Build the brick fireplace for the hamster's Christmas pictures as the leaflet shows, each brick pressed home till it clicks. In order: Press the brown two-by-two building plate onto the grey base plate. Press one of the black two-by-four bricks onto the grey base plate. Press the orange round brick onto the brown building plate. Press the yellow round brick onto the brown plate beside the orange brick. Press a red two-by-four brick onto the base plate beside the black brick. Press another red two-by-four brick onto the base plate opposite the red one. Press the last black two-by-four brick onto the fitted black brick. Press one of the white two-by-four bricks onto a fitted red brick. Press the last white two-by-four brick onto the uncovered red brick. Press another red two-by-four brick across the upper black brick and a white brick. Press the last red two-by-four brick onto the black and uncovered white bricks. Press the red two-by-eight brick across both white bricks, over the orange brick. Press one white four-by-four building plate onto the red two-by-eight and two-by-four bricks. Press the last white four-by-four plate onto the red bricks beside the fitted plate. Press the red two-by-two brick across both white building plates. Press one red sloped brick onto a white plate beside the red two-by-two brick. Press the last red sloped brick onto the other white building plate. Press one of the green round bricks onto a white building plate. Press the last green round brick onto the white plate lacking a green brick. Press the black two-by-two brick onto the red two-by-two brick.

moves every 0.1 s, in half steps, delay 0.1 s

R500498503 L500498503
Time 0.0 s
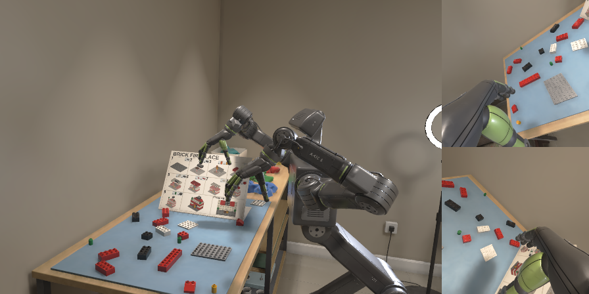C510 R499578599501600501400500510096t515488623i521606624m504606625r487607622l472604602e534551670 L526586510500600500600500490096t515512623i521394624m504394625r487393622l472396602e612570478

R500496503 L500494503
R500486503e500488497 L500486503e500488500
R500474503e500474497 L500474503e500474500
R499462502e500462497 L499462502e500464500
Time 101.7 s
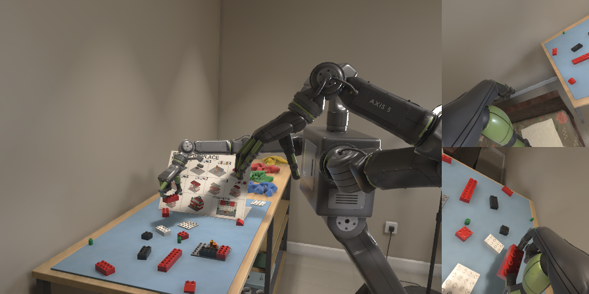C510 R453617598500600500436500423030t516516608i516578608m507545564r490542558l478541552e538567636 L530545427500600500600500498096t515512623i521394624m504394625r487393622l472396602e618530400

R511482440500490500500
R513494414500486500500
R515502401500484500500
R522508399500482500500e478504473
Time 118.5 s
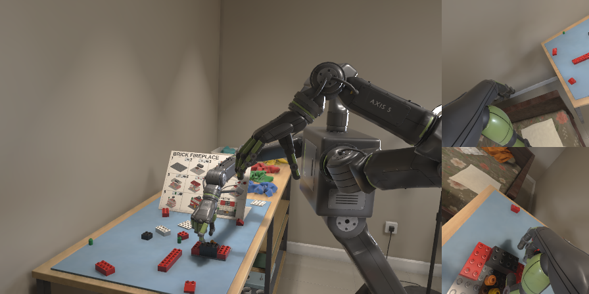C510 R495634536500600500464500407030t516517609i516579610m506544570r490541561l479539556e533577627 L530545427500600500600500498096t515512623i521394624m504394625r487393622l472396602e618530400

R486496515500536500500m500500502r500500502l500500502
R486496515500538500500m500500501
R488498516500538500500r500501501
R487498517502536501500r500501501
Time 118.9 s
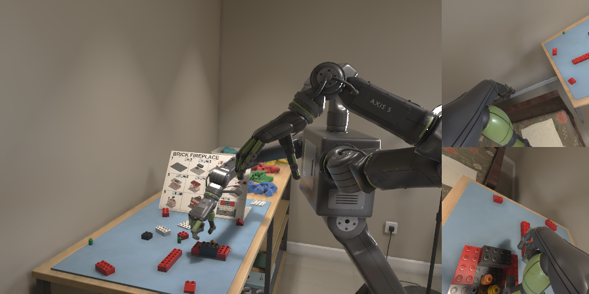C510 R492634538500600499440500420033t516513609i516580610m506544574r490539565l479539559e535578629 L530545427500600500600500498096t515512623i521394624m504394625r487393622l472396602e618530400

R485498516502536501500
R486498515499536502500
R486500515499536502500
R488500516500536500500e498506493
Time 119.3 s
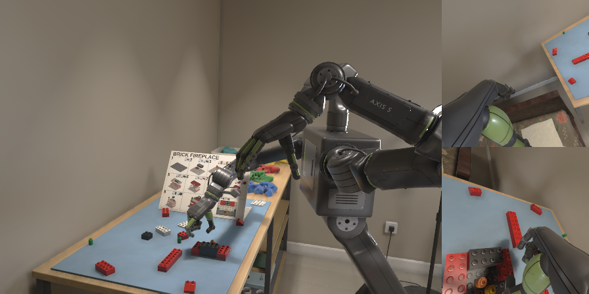C510 R488634542500600500418500442033t516513609i516580610m506544574r490540566l479539559e536581628 L530545427500600500600500498096t515512623i521394624m504394625r487393622l472396602e618530400

R488498516500536500500
R488498516500536500500
R487498513500536500500
R486498515502536501500
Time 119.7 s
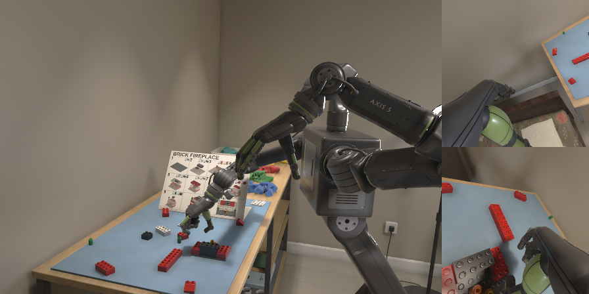C510 R485634545500600499406500467033t516513609i516580610m506544574r490540566l479539559e536583626 L530545427500600500600500498096t515512623i521394624m504394625r487393622l472396602e618530400

R488498516502536501500
R488498516500536500500
R487498517500536500500
R486498515500536500500
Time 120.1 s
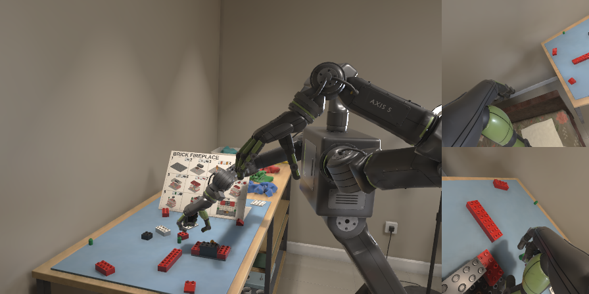C510 R482634548500600500400500493033t516513609i516580610m506544574r490540566l479539559e535586623 L530545427500600500600500498096t515512623i521394624m504394625r487393622l472396602e618530400

R486500515500536500500
R488500516502536501500e489504479
R488498516502536501500e489502479
R486496515499536502500e488504476
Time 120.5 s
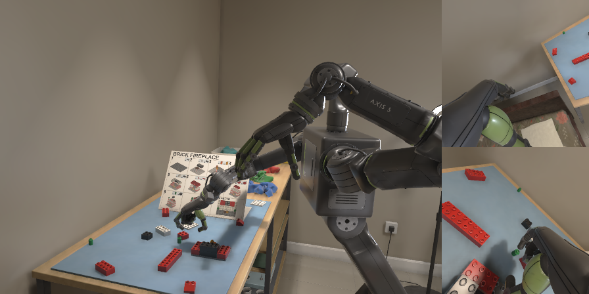C510 R479634551500600500402500521033t516513609i516580610m506544574r490540566l479539559e533588618 L530545427500600500600500498096t515512623i521394624m504394625r487393622l472396602e618530400

R486498515500536500500
R488498516500536500500
R488500516502536501500
R488500516502536501500
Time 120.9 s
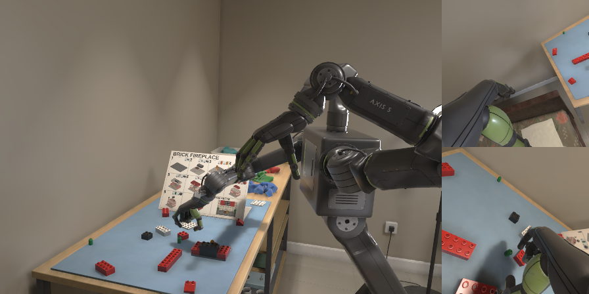C510 R475634554500600500411500547033t516513609i516580610m506544574r490540566l479539559e531589613 L530545427500600500600500498096t515512623i521394624m504394625r487393622l472396602e618530400

R486498515500536500500
R484500518500534500500
R467502533500526500500
R451504551500514500500
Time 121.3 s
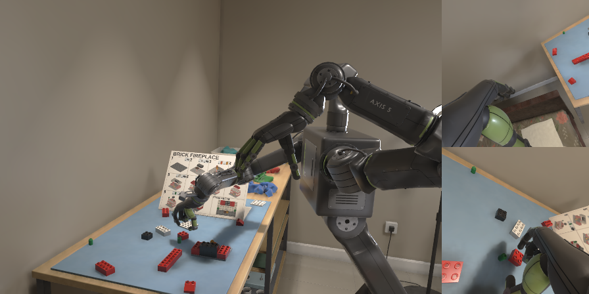C510 R471634558500600500426500568033t516513609i516580610m506544574r490540566l479539559e529591608 L530545427500600500600500498096t515512623i521394624m504394625r487393622l472396602e618530400

R437506565499506502500e495480516
R430508572e495478516
R428510571e494482508
R434510563e492486501
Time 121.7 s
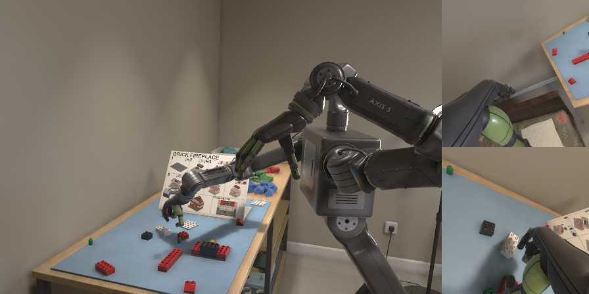C510 R457636572500600500430500571033t516513609i516580610m506544574r490540566l479539559e528587610 L530545427500600500600500498096t515512623i521394624m504394625r487393622l472396602e618530400

R454514548
R474516528
R489510511
hold
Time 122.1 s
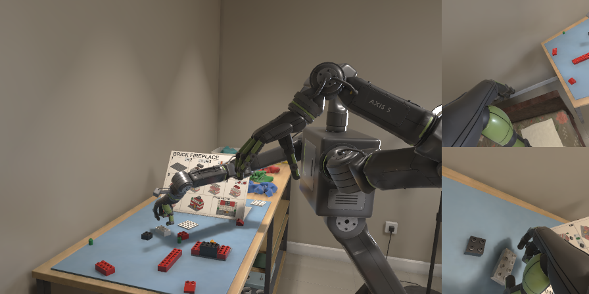C510 R448640580500600500430500571033t516513609i516580610m506544574r490540566l479539559e527586610 L530545427500600500600500498096t515512623i521394624m504394625r487393622l472396602e618530400

hold
hold
R506512499501498498500
R505524496
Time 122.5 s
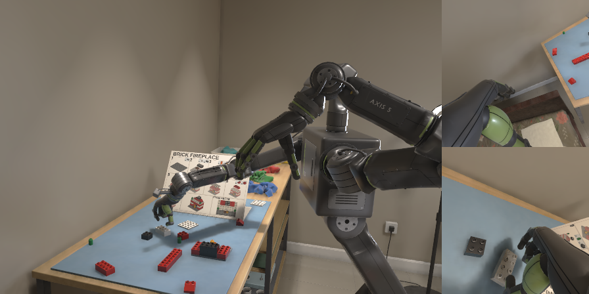C510 R448640580500600500429500571033t516513609i516580610m506544574r490540566l479539559e527586609 L530545427500600500600500498096t515512623i521394624m504394625r487393622l472396602e618530401

R505526496500498500500
R503522500
R503514502
hold
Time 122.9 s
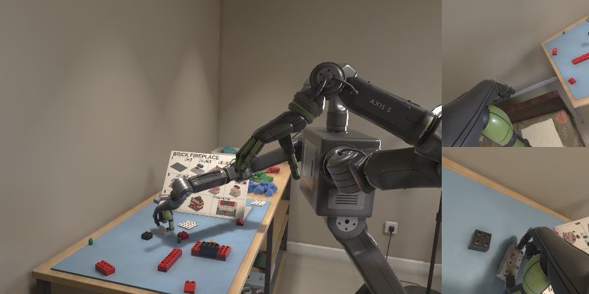C510 R448645579500600500429500570033t515513609i516580610m506544574r490540566l479539559e528588608 L530545427500600500600500498096t515512623i521394624m504394625r487393622l472396602e618530400

hold
Rt500505498i500495498
Rt501506498
hold
Rt500501500i500499500
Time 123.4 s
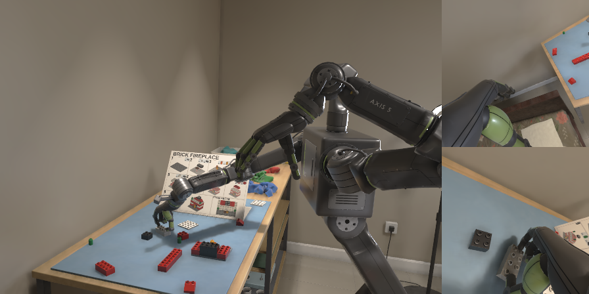C510 R448646579500600500429500570030t516516608i516578608m506544574r490540566l479539559e528588608 L530545427500600500600500498096t515512623i521394624m504394625r487393622l472396602e618530400

Rt500503500i500497500m500500497r500500498l500500498
Rr500500497l501500497
Rt500504499i500497499m500500497
Rm500500497r500500497l501501498
Rm500500497r500500497l500500498
